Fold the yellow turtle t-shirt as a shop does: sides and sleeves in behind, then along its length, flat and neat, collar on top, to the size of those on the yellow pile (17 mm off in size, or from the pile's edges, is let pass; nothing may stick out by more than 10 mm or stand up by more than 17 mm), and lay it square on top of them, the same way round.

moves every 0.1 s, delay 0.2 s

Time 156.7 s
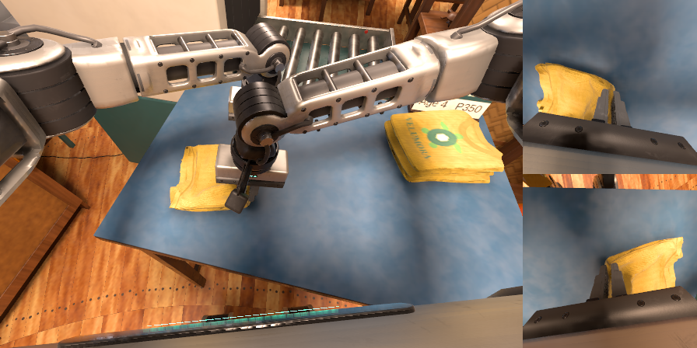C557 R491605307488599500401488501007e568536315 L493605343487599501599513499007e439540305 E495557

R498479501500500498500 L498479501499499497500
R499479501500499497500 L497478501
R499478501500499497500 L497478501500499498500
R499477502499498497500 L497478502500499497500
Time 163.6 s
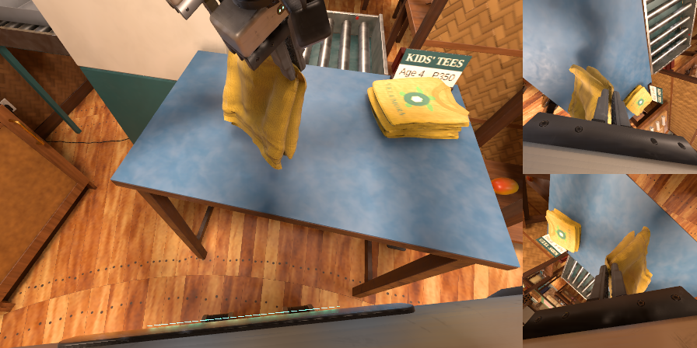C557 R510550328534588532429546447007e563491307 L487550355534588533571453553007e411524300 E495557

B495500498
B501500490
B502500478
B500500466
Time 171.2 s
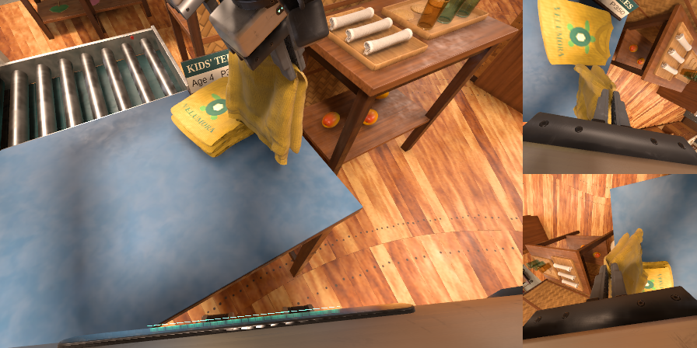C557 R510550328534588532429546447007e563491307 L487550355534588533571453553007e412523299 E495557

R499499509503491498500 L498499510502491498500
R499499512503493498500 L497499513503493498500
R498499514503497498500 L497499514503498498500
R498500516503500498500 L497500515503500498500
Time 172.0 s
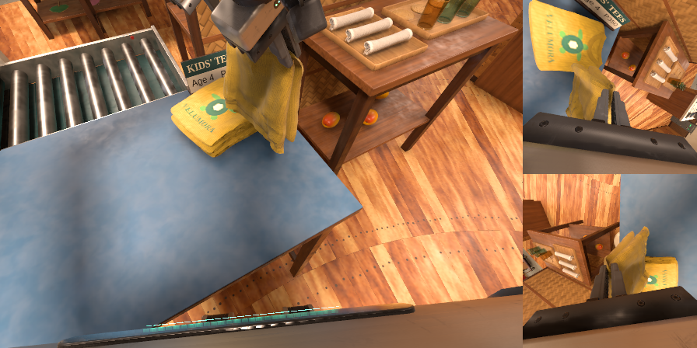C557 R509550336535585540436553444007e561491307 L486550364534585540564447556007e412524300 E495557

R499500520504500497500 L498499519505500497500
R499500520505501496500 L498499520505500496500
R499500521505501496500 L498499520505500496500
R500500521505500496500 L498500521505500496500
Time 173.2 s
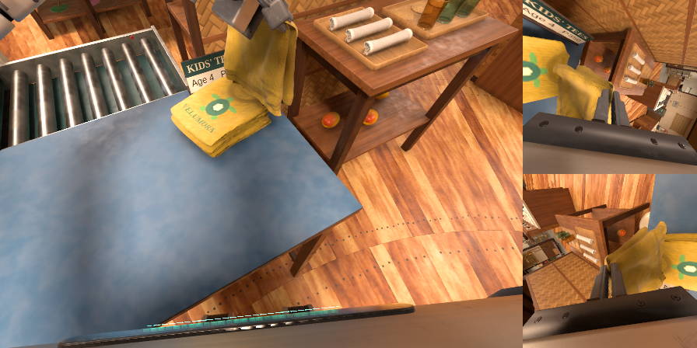C557 R508550363548567556445573459007e548495309 L484549389548567556555427541007e417531302 E495557

R503502519506501495500 L502501519506500496500
R503502519506501495500 L503502518505500496500
R503502518506500496500 L502502517505501495500
R503503517505500496500 L503502516506501495500
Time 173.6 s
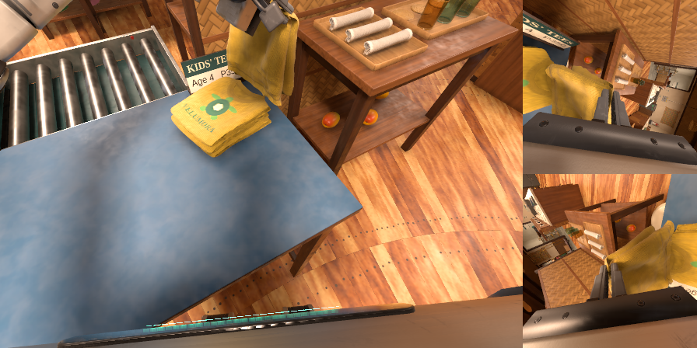C557 R509551371553559560450580466007e544498310 L485549398553559561550420534007e421533303 E495557

R504504516505501496500 L503503516506501496500
R503503515505501496500 L504502515505501496500
R503503514505501496500 L503502514505501496500
R503503513505501496500 L503502513505500497500
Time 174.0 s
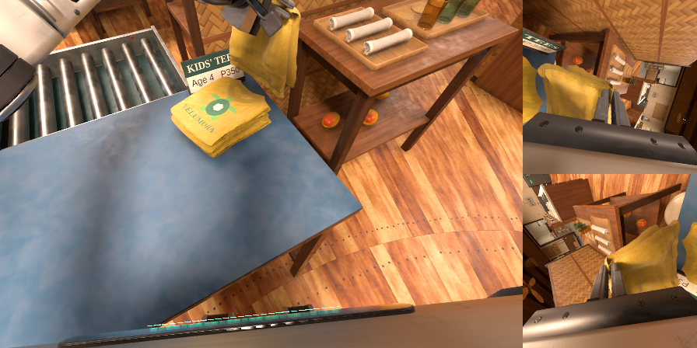C557 R511552379557551564455585473007e540502311 L486550405558551564545415526007e427536304 E495557

R503503511504500497500 L503503512504500497500
R504502510504500498500 L503501510504501497500
R503502509503501498500 L502501508503501498500
R501502505502501498500 L501501505502500499500
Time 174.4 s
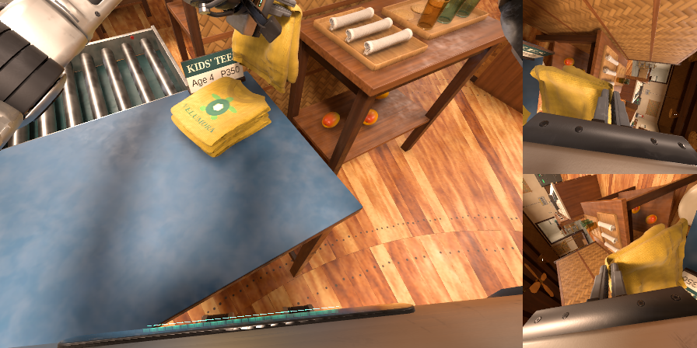C557 R512553384561543567459589479007e536505311 L488551410561543567541411520007e434536305 E495557

R500500502501500499500
R500499500
hold
hold
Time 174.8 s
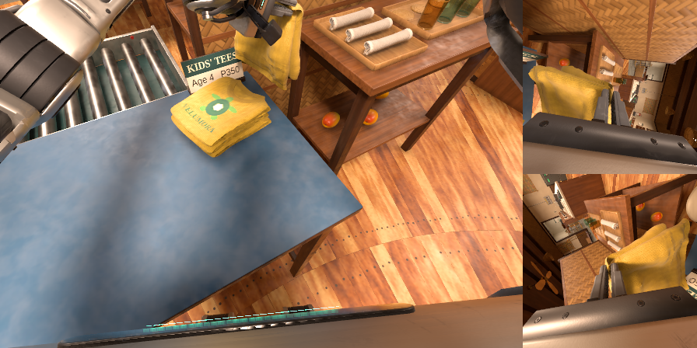C557 R513554387562540567461590483007e535507311 L488552413562540568540410517007e438536306 E495557

hold
hold
hold
hold
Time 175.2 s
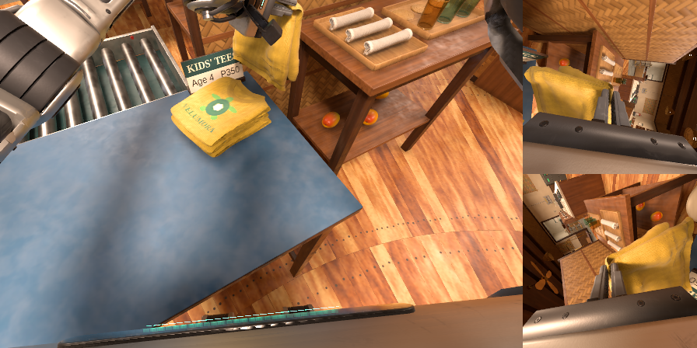C557 R513554387562540568461590483007e535507311 L488552413562540568540410517007e438536306 E495557

hold
hold
hold
hold
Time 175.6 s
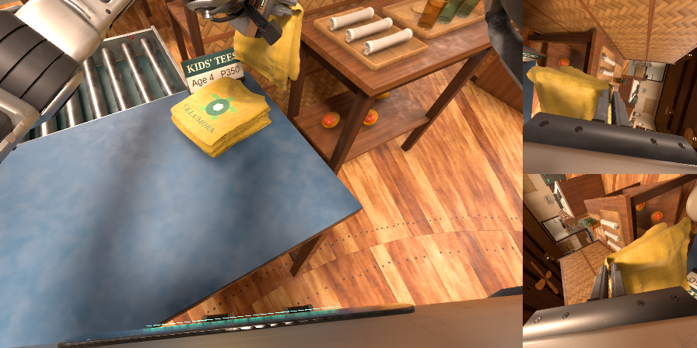C557 R513554387562540567461590483007e535507311 L488552413562540568540410517007e438536306 E495557

hold
hold
hold
hold
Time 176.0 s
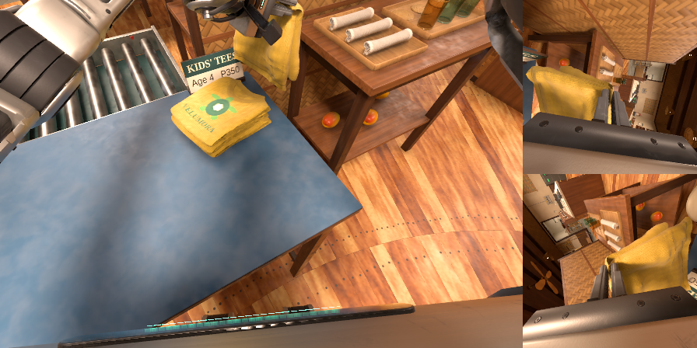C557 R513554387562540567461590483007e535507311 L488552413562540568540410517007e438536306 E495557

hold
hold
hold
R499502498 L498502499499500499500
R498504496499500500500 L497504498
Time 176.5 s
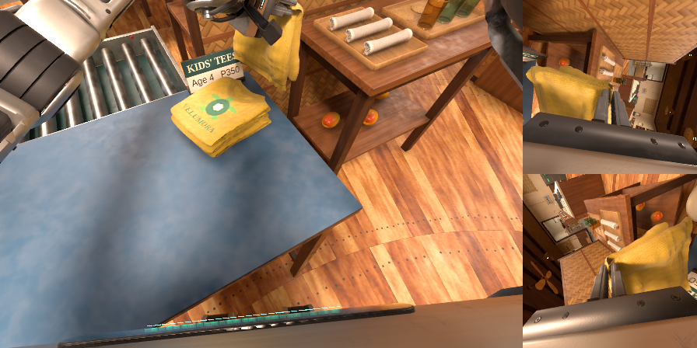C557 R513554387562540567461590483007e535507311 L488552413562540568540410517007e438536306 E495557

R496506495 L495505497499500500500
R496506496499500500500 L495506496499500500500
R495506495498500500500 L495506495498500500500
R495506495498500501500 L494507495498500501500
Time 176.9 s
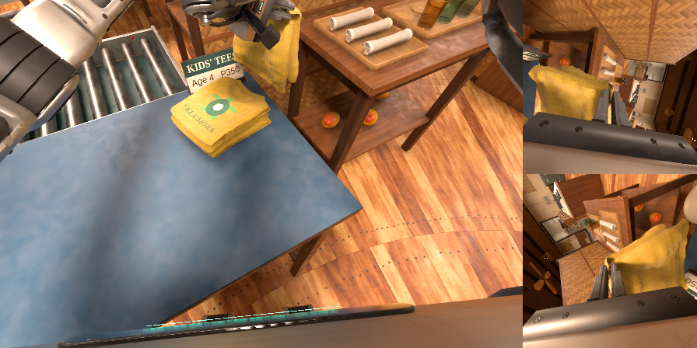C557 R511556385562541567461590481007e534508311 L487554411562541567539410519007e435538305 E495557

R494506494 L494506495
R494507494499499501500 L494507494499499501500
R493507494498499501500 L493507494499499501500
R494507494 L493507494499500501500
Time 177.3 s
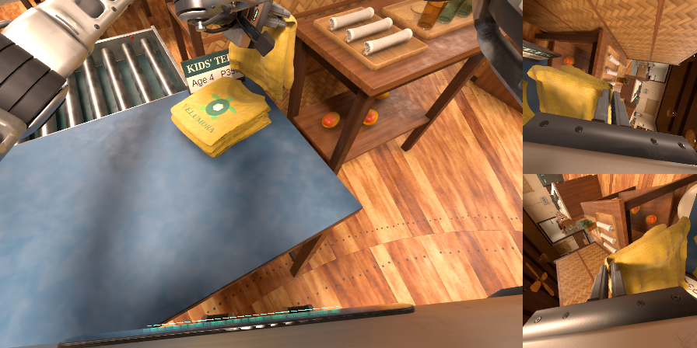C557 R509558383561543566460589479007e533509311 L485556409562543566540411521007e432540304 E495557

R493507493499500502500 L493506493498500501500
R493508493498500502500 L493507493498500502500
R493507493498500502500 L493508493498500502500
R493507493498500502500 L492508492498500502500
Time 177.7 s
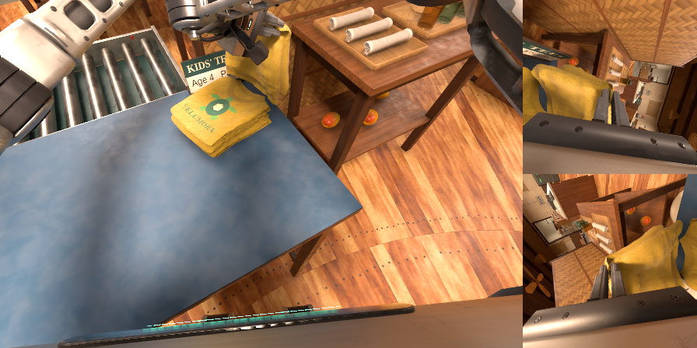C557 R506561380560546566458588477007e532510311 L481559407560546566541412523007e426542303 E495557

R492506493498500501500 L492507492498500502500
R492506492497499501500 L491507492497499502500
R492507492497499502500 L491508492497499501500
R493507493498500502500 L492508492498500501500
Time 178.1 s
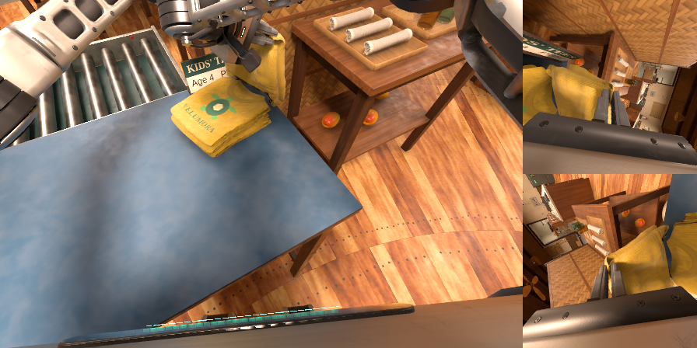C557 R503564377558549564456586474007e531511311 L478562403558550564544414526007e421543301 E495557

R492508493498500501500 L492508492498500501500
R492508492497500501500 L491508492497500502500
R492508492497500502500 L491508492497500502500
R492508492498500502500 L492508492498500502500
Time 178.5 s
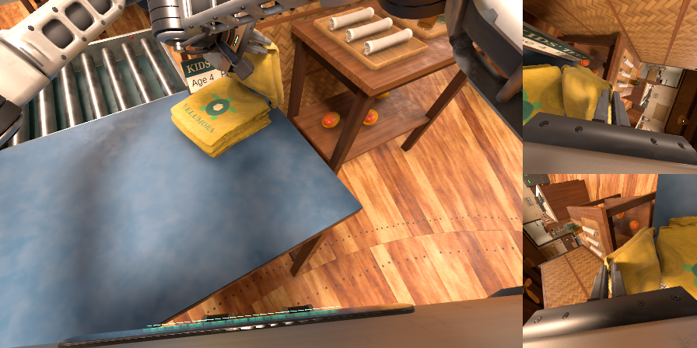C557 R499568374557554562454583470007e529512311 L474566399557554562546416530007e416545299 E495557

R492509493498500502500 L492509493498499501500
R492509493498499501500 L492509493498500501500
R492509493498499501500 L492509493498500502500
R492509492498500502500 L493508492498500502500
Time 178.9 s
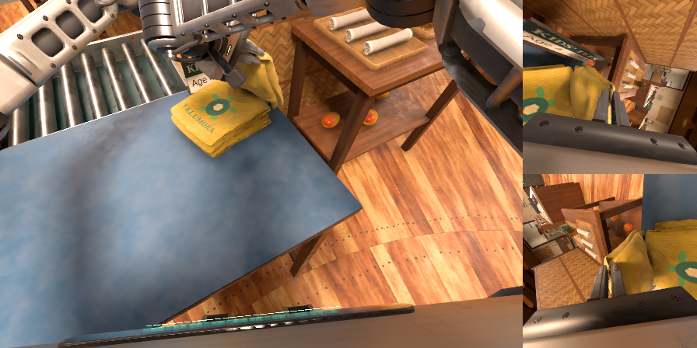C557 R496571371555557561452581467007e528513311 L471570397555557561547418533007e413546297 E495557

R493508493498500502500 L493508493497500502500
R493508493497500502500 L492509493
R493508493 L493508493498499501500
R493508494498500501500 L493508493498499502500
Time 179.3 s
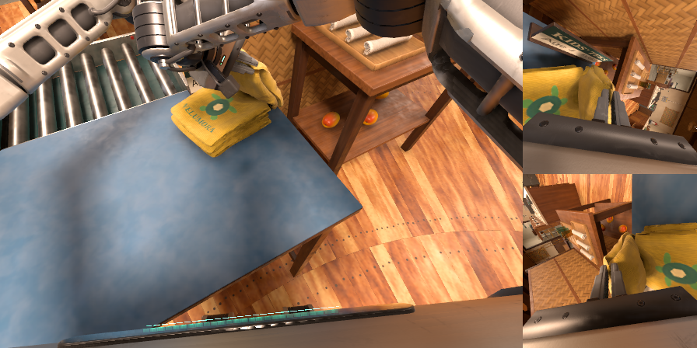C557 R493575368553560560450579465007e527515310 L468573394554560559550421536007e410547295 E495557

R494507494498500502500 L493508494497500502500
R494507494498499502500 L494508494
R494507494498499501500 L494507495498500501500
R494507495498500501500 L494506495498500502500
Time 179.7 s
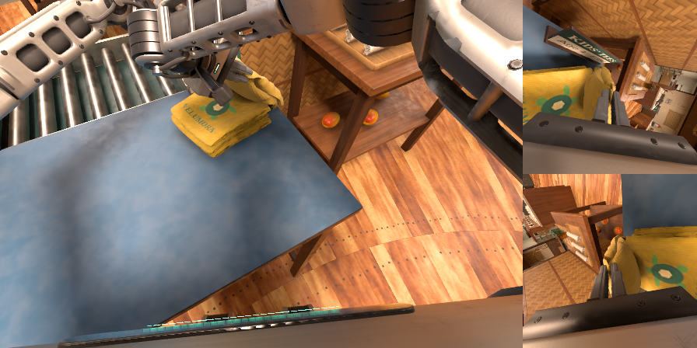C557 R490578365552563558448577462007e525517310 L465577391552563557551423538007e407547294 E495557

R495506495498500502500 L494506495498500502500
R495506495498500502500 L495506495498499501500
R496505496 L496506495498499501500
R496505496498500501500 L495506496
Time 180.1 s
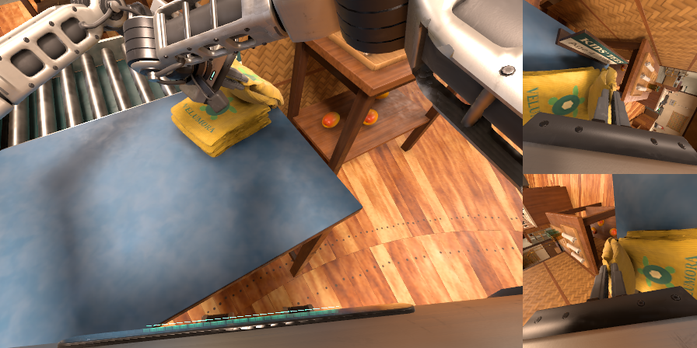C557 R488581363550566556447575460007e524518310 L462580388551566556553425541007e405548292 E495557

R496505496 L495505496499500501500
R496504497499500501500 L497504497499500501500
R498502498 L499502498
hold
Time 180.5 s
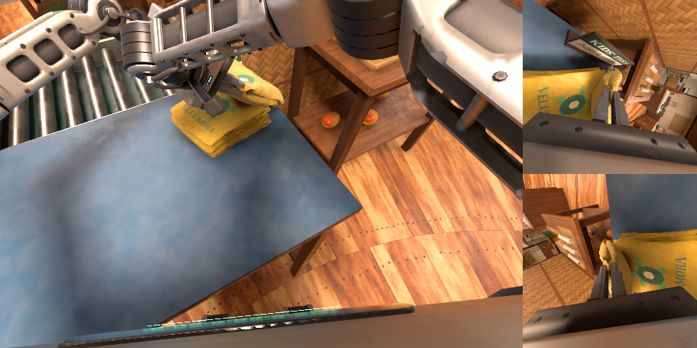C557 R486583361549568555446573458007e523520309 L461582387549567555553427542007e403548291 E495557

hold
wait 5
R498502499499499500500 L497503499499500501500
R497504498499499501500 L495505497499500502500
R495506497 L494506496499500502500
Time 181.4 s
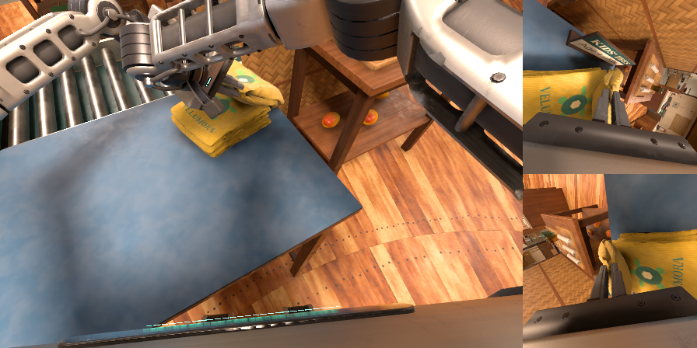C557 R486583361549568555446573458007e523520309 L460582386549568555553427543007e403548291 E495557

R495506496498500501500 L495506495499500501500
R494506495498500502500 L494507495498500501500
R494507494498500502500 L494508495498500502500
R494508494498500502500 L494508494498500502500
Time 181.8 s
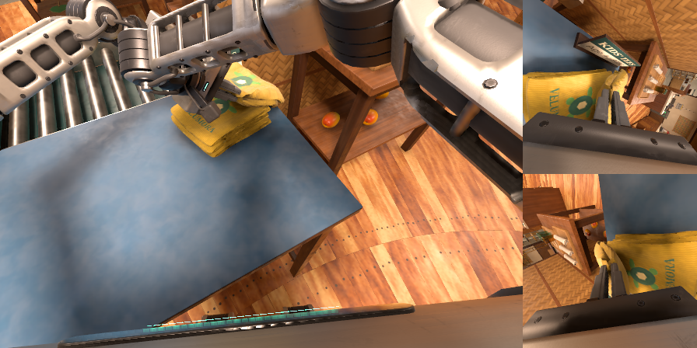C557 R484586359548570553445571456007e522521309 L458585384548570553555429544007e402549290 E495557

R494508494498500502500 L493508493498500502500
R493508493498500502500 L492508493498500502500
R493508493498499502500 L492509493498500502500
R493508493498499502500 L493509493498500502500
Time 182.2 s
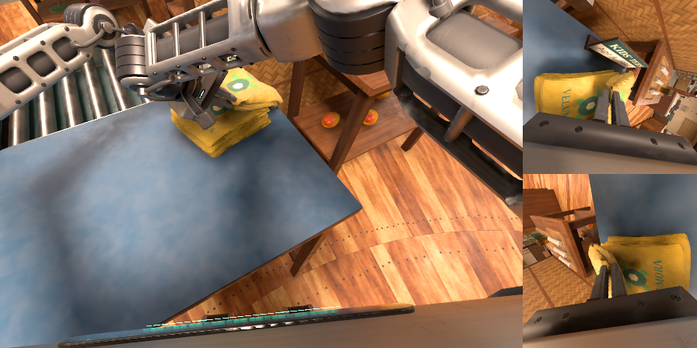C557 R481590356545573551443568454007e520523309 L455589381545573551557432546007e400549288 E495557

R493508493498500502500 L492509493498500502500
R493508493498500502500 L492509493498499502500
R493508493 L492509493498499502500
R493508494498500501500 L493508493498500501500
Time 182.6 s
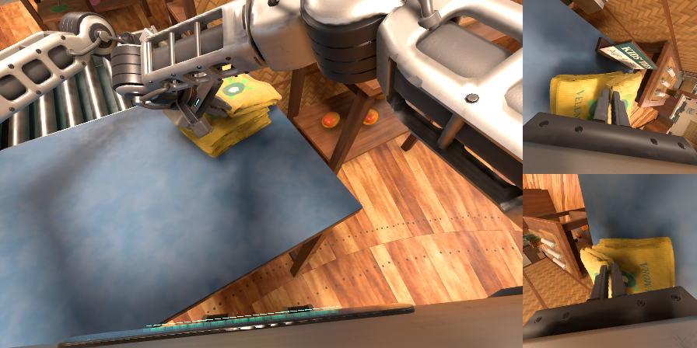C557 R478593354543575550442565452007e519525308 L452592379543575549559435548007e398550286 E495557

R494507494498500501500 L493507494498500501500
R494507494498500501500 L494507495
R495506495498500501500 L495506495498500501500
R495505496 L495506495
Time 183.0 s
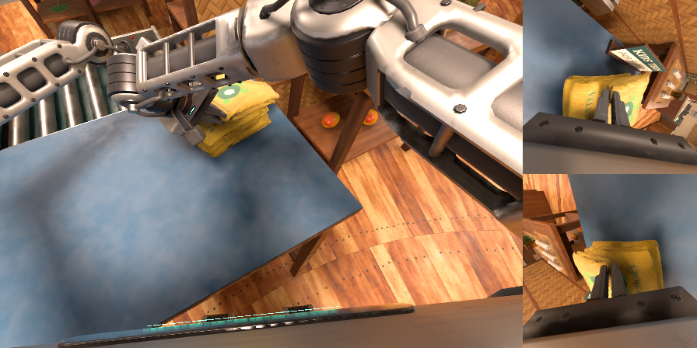C557 R475596351542577548441563450007e518527307 L449596376542578547560437550007e396550284 E495557

R496504496499499501500e500505500 L495504496499500501500
Re501506501 L497503497
hold
hold
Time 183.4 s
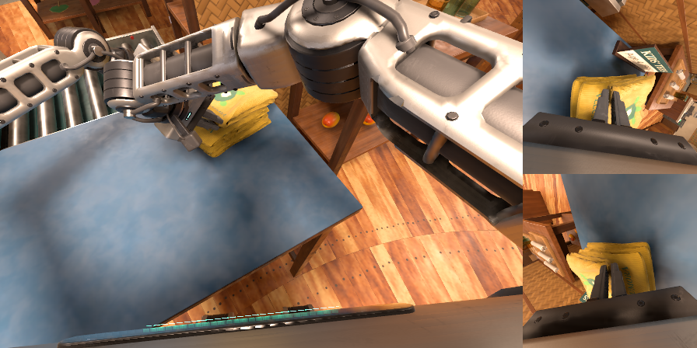C557 R474598349541579547440561448007e517530307 L447598374541579546561439551007e395551283 E495557

R500500500
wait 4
R499501499499501501500 L499500499499500500500
R498502499 L499501498498499501500
R497502497498501502500 L498502498498499502500
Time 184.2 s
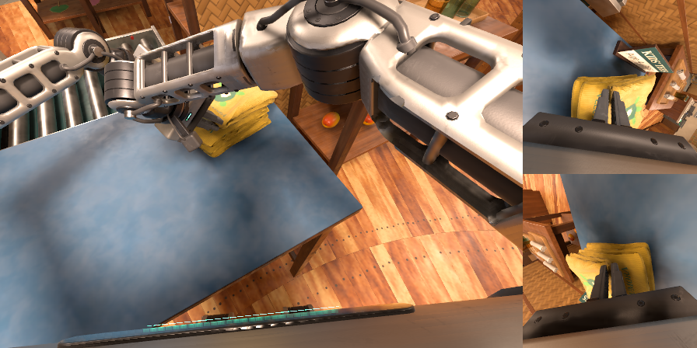C557 R473598349540579547440561448007e517530307 L447598374541579546561439551007e395551283 E495557

R498502497498500502500 L498503497498500502500
R498503496498500502500 L498503496498500503500
R497504496497500503500 L497503496498500503500
R497504496497500503500 L497503496497500503500
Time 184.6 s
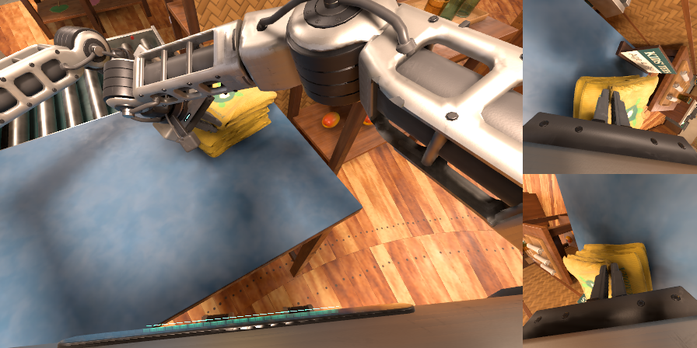C557 R473599348539581544438559448007e517530307 L446599373539581544561441553007e395551283 E495557

R497503496497499503500 L497504496497499503500
R496504495497499503500 L497504497497499502500
R496504496498500503500 L497504496498500502500
R497504496498500502500 L497503497498500503500
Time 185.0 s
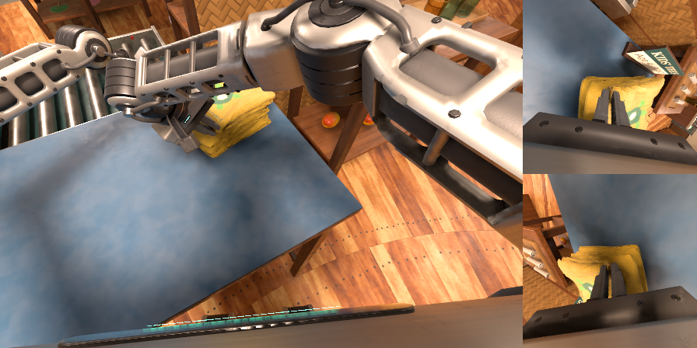C557 R471600347536584541436554445007e518530307 L445600371535584542563446555007e395550283 E495557

R498503496498500502500 L497503497498500503500
R498502497498500502500 L498502497498500502500
R498502498498500502500 L498503497498500501500
L498501499499500501500
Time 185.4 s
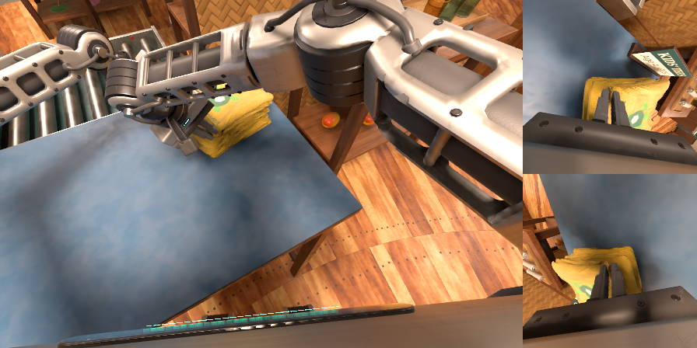C557 R470602345533586539435550444007e519531308 L444601370532586539565450557007e395549284 E495557

hold
L500500500
hold
hold
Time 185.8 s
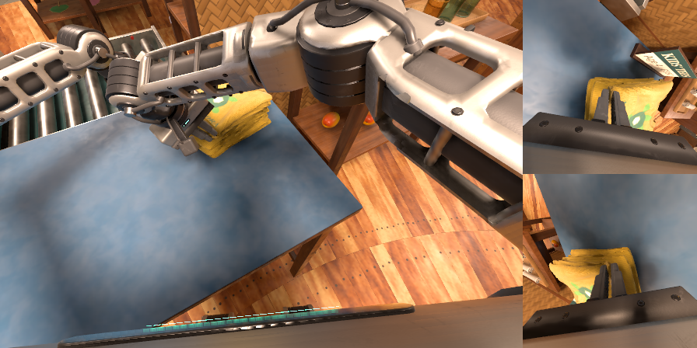C557 R470602344531587537434548443007e519531308 L443602369531587538566452558007e395549284 E495557

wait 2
L500500500
hold
R500500500500500500508 L500500500500500500508
R500500499500499500500
R499499499500499500511 L501500499500500500508
R499498500499499501500 L500499499499500501500
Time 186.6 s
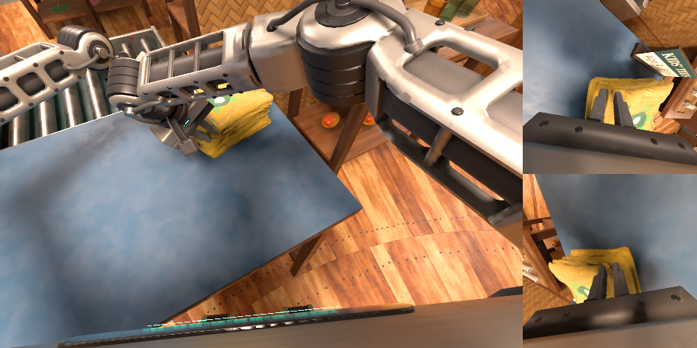C557 R470602344531587538434548443015e519531308 L443602369531587538566452558015e395549284 E495557

R499498500 L500498499
R500499500 L500498500499500501500
R499499499499500501500 L499499499499500501500
R497497497498500502500 L497497498498499502500
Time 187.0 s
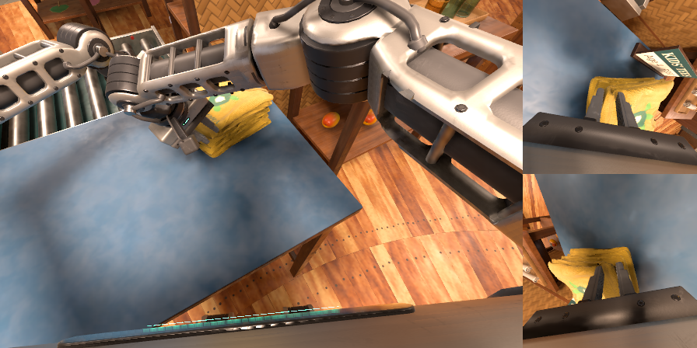C557 R469602344530588537434547441023e520531308 L444602369530588537566453558023e395549284 E495557

R496494495497500504503 L495494496497499504503
R494492494497500505500 L494492494497499505500
R494490494496500505503 L493490494496500506504
R494486495495499506500 L494487494495500507500
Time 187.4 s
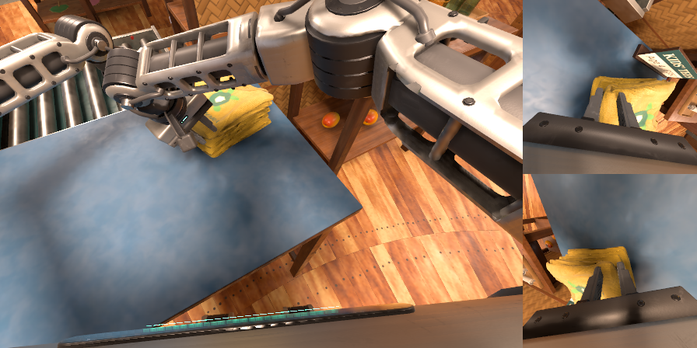C557 R468600343526590534432542440026e521530309 L442600368526590534568457560026e395547285 E495557

R496482496494499508506 L497481496494499507505
R498477498494499509500 L499476498494499509500
R501472502494499510507 L501472502494499510507
R506468506494499510500 L506468506494499510500
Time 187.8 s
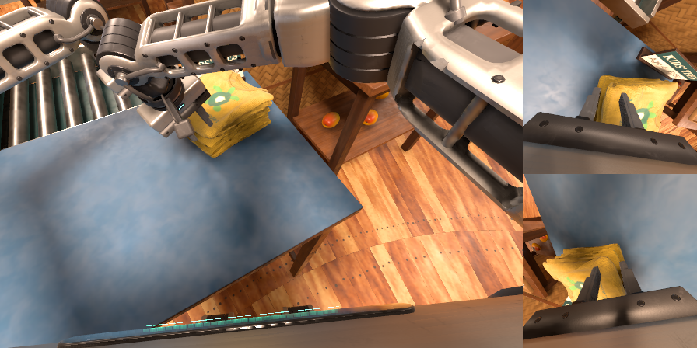C557 R466592341515595527429529436035e527525312 L440592366515595527571471564035e396541288 E495557

R511466510494499510504 L511466510494498510504
R515467514494499510500 L516467514494499509500
R518470517495499508503 L518471517495499508503
R520476518496499507500 L519476519496499507500
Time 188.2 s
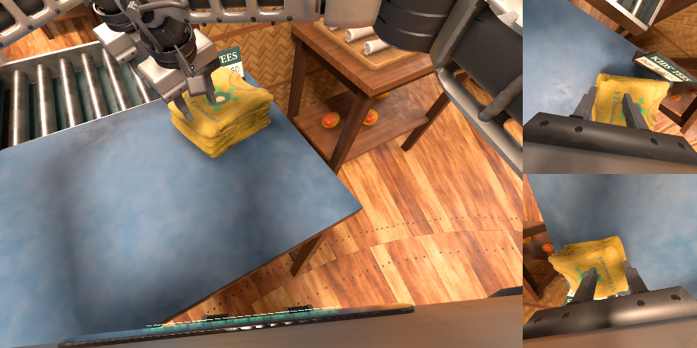C557 R469579344502598519427514433046e536521314 L443579369502598519573486567046e404534295 E495557

R519482518496499506500 L519482518497499507500
R516489515497499505500 L516489515497499505500
R511495511498499503500 L511494511497499503500
R505499505
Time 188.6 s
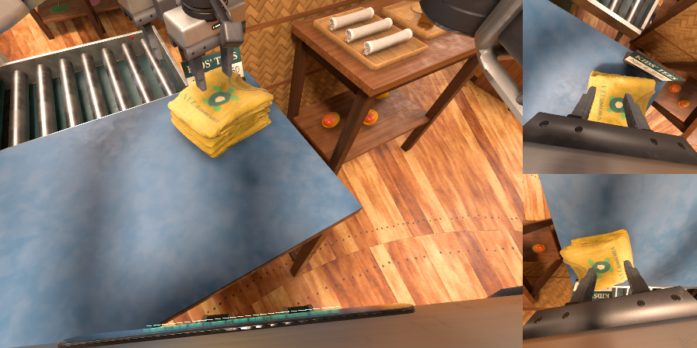C557 R477570351491599513427502431049e547518316 L451570376492599513573497568049e423526304 E495557

L501499502500500501500
hold
hold
R502502504502500501500 L502503504503500501500
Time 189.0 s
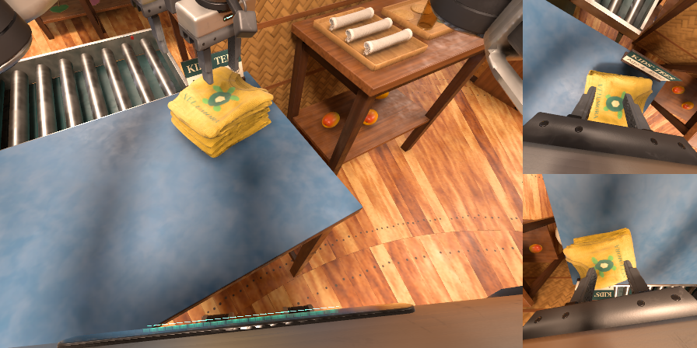C557 R479569353489599512428500431049e550518316 L453569378489599511572500569049e433523306 E495557

R504505507504501502500 L504505508505501502500
R506508509506501502500 L505507511506501502500
R506510510507501503497 L507509513507501503497
R507512510508501504500 L507512514509501503500
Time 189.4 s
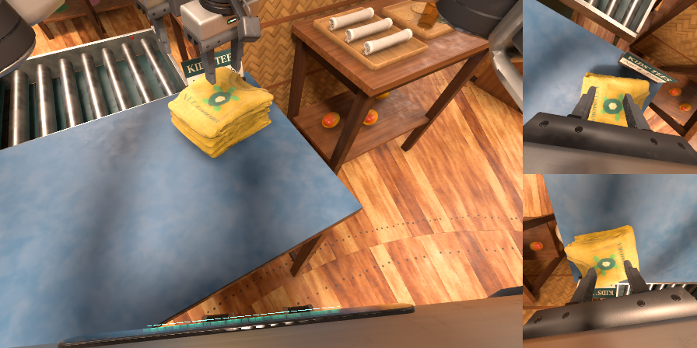C557 R480570355488598516427502432049e552519316 L454570381488598515573499568049e433524306 E495557

R507514510508501504500 L508513514509501503500
R507515511509501503500 L507515513509501504500
R507517511509501503500 L507517512510501504500
R507518508508501504500 L507518510509501504500
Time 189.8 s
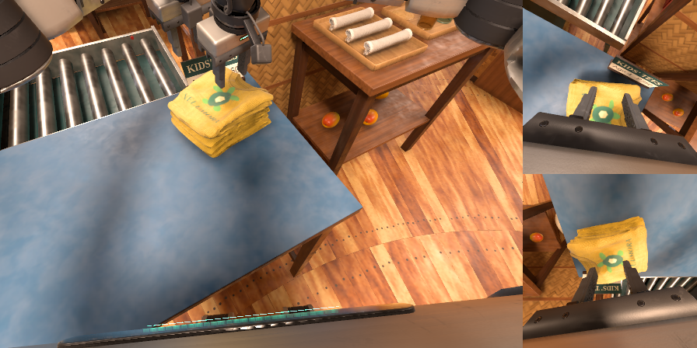C557 R483577360483594529426507433046e559522316 L457576387482594529574493567046e436527306 E495557

R506518507506501504500 L506519508507501503500
R506519506505500503500 L506519506505500503500
R505520504503500502500 L505520505503500503500
R504518503502500502500 L504518504503500503500
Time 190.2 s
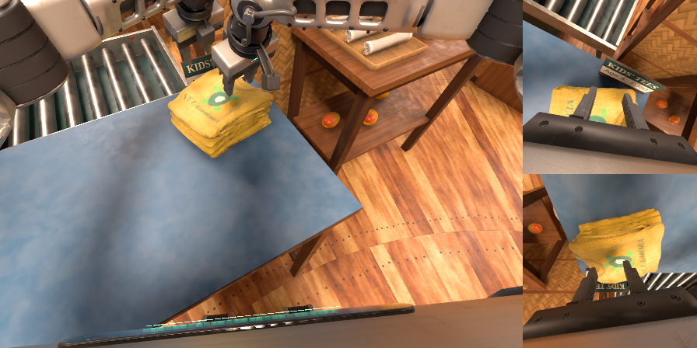C557 R486585363478590538425509435046e565527316 L460584391478589539575490565046e437532306 E495557

R503515503502500502500 L504515503
R502509502 L501509502501500501500
hold
L500500499
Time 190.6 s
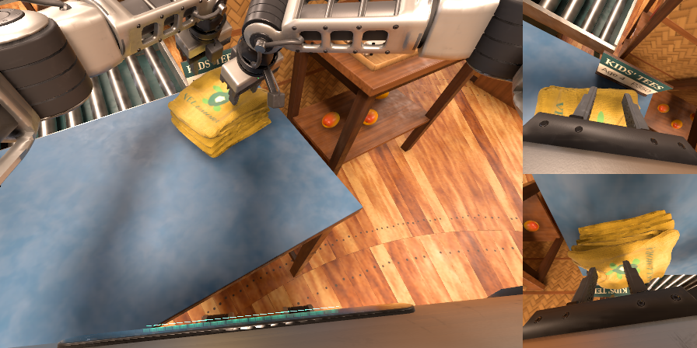C557 R487591365476588541424509435046e566530315 L462590392476588541575490565046e441535306 E495557

hold
hold
hold
R500501500501500501500 L500502500
R500504500 L500505500
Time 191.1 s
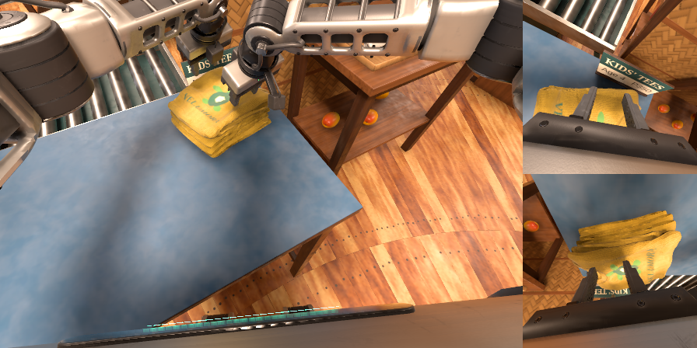C557 R487591365476588541424509435046e567530315 L462591392475588542576491565046e441535306 E495557

R500506500 L500507500
R500506500 L500506500
R500506500 L500505500
R500506500 L500505500
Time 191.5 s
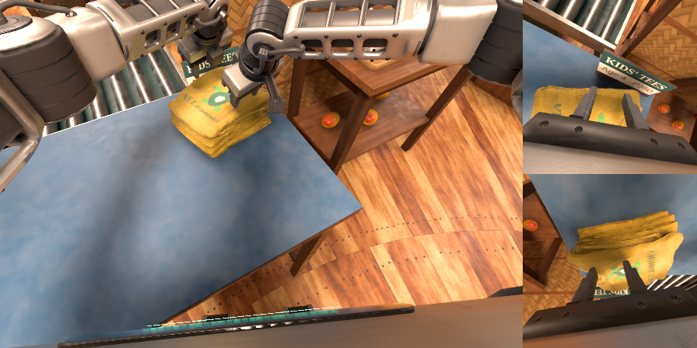C557 R487592365475588541424509435046e567531315 L461593392475588541576491565046e441536306 E495557

R500506500 L500506500
R500505500 L500506500
R500505500 L500505500
R500505500 L500505500
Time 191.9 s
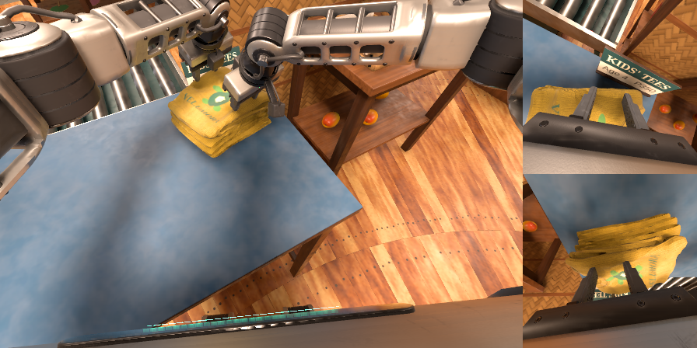C557 R487595365475588541424509435046e567533315 L462595392475588542576491565046e442538306 E495557

R500506500 L500506500
R500506500 L500506500
R500506500 L500506500
R500505500 L500505500
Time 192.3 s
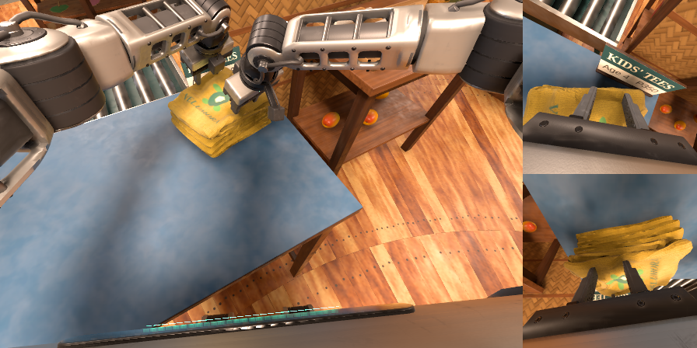C557 R487598365475588541424509435046e566534315 L462598392475588541576491565046e443539305 E495557

R500506500 L500505500
R500506500 L500506500
R500506500 L501506500
R500505500 L501506500
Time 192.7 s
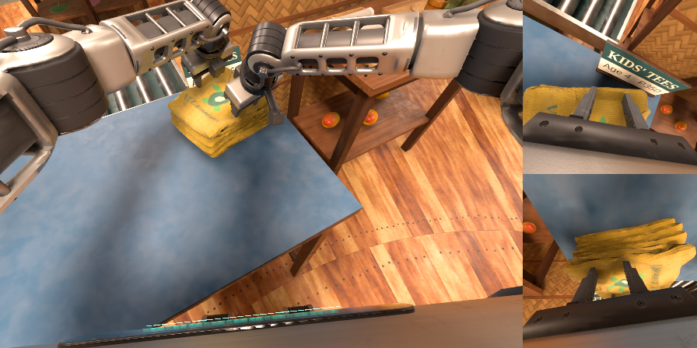C557 R487600365475588541424509435046e566535315 L462600392475588542576490565046e443540305 E495557

R500506500 L500506500
R500506500 L500506500
R500506500 L500506501
R500506500 L500506500
